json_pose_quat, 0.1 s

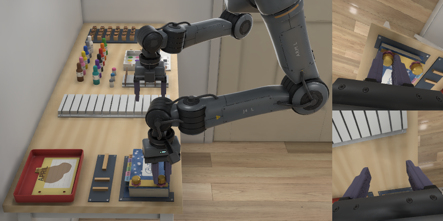R 295 -85 123, 0 1 -100, -100 0 0, 75. L 252 257 66, 0 0 -100, 98 20 0, 22. Base. Camera 232 1183 872, 1 -84 -54, -100 -1 1
{"right": {"position": [0.295, -0.085, 0.123], "rotation": [0.003, -0.709, 0.706, 0.001], "gripper": 0.075}, "left": {"position": [0.252, 0.257, 0.066], "rotation": [0.000, 0.633, 0.774, -0.002], "gripper": 0.022}, "base": [0.000, 0.000, 0.000]}

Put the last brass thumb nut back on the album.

{"right": {"position": [0.296, -0.085, 0.123]}, "left": {"position": [0.253, 0.258, 0.064], "rotation": [0.000, 0.811, 0.585, -0.002], "gripper": 0.000}}
